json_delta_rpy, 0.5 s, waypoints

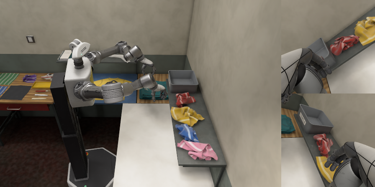R 589 -230 519, -1 0 -100, 91 42 -1, 50, tips 13 18 134, 25 84 136, 6 84 135, -12 84 131. L 589 103 519, -1 0 -100, -98 17 1, 49, tips 13 -18 134, 25 -83 136, 7 -84 135, -11 -85 132. Base. Camera 249 -1404 1485, 14 78 -61, 98 -18 0

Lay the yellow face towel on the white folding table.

{"right": {"position": {"x": -2.8, "y": -2.2, "z": 1.3}, "rotation": {"roll": 0.1, "pitch": -0.2, "yaw": 0.0}, "thumb": {"thumb_x": 0.2, "thumb_y": 0.0, "thumb_z": 0.0}, "index": {"index_x": 0.0, "index_y": -0.3, "index_z": 0.0}, "middle": {"middle_x": 0.0, "middle_y": 0.7, "middle_z": 0.0}, "ring": {"ring_x": 0.0, "ring_y": -0.1, "ring_z": 0.0}}, "left": {"position": {"x": -2.7, "y": -2.2, "z": 1.9}, "rotation": {"roll": 0.1, "pitch": -0.2, "yaw": 0.0}, "grip": 0.48, "thumb": {"thumb_x": 0.1, "thumb_y": 0.1, "thumb_z": 0.0}, "index": {"index_x": 0.2, "index_y": 0.2, "index_z": 0.1}, "middle": {"middle_x": 0.0, "middle_y": 0.8, "middle_z": 0.0}, "ring": {"ring_x": 0.0, "ring_y": -0.4, "ring_z": 0.0}}, "base": {"forward": 56.0, "left": -13.8, "turn_left": -10.7}}
